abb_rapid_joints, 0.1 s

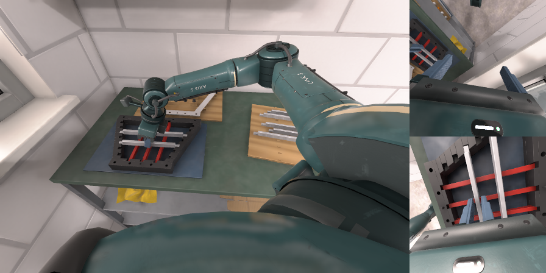R joints 89 37 -101 100 -98 59 14, 507 -96 50, 22 26 -94, 77 -63 0, 17. L joints 134 48 -108 105 122 -98 55, 398 213 311, 0 0 -100, 0 100 0, 110. Torso joints 391. Base. Head -35 47. Camera 95 -46 469, 56 -39 -73, -57 -82 0
T_ROB_R: MoveAbsJ [88.8,37.4,-101.1,99.6,-97.9,59.2,13.6], vmax, fine, tool0;
T_ROB_R: g_MoveTo 16.9;
T_ROB_L: MoveAbsJ [134.2,47.7,-107.9,104.9,121.9,-98.0,54.8], vmax, fine, tool0;
T_ROB_L: g_MoveTo 110.0;
Set_torso [391.0];
Set_base [0.0,0.0,0.0];
Set_head [-35.0,47.0];

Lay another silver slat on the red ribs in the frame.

T_ROB_R: g_MoveTo 24.1;
